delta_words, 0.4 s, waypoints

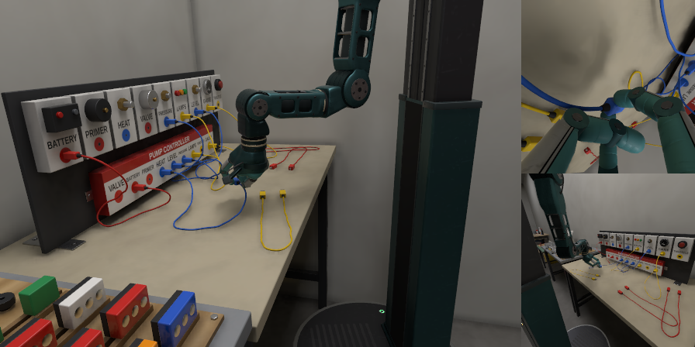R -76 313 927, -34 71 62, -34 -70 62, 23, tips 0 27 114, 14 8 151, -14 8 151. Base. Camera 372, -1 30 95, 100 5 0

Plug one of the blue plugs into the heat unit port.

R left 93 up 81 near 19 ccw 24 close 15t500500499i481489488m519489488 B500500500
